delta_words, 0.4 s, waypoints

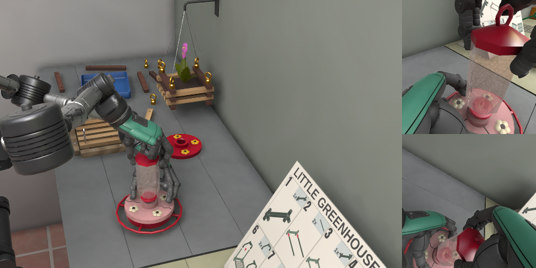R -116 714 1017, -2 100 0, 100 2 9, 47, tips 16 16 124, 25 77 126, 7 80 125, -10 43 56, -22 41 51. L -108 835 1030, -9 75 -66, -98 7 21, 76, tips 23 0 124, 24 -93 125, 11 -91 124, -10 -41 64, -21 -40 58. Base. Camera 881, 1 53 85, 100 -2 0

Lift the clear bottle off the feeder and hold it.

R right 3 down 2 near 4 tipaway 1 ccw 48 tipright 1 close 15t497529492i497486497m500486497r500500500l500500500 L right 1 down 13 away 2 tipaway 1 tipleft 1 open 1t492499500i500500500m495499501r500500499l500500500 B500500500
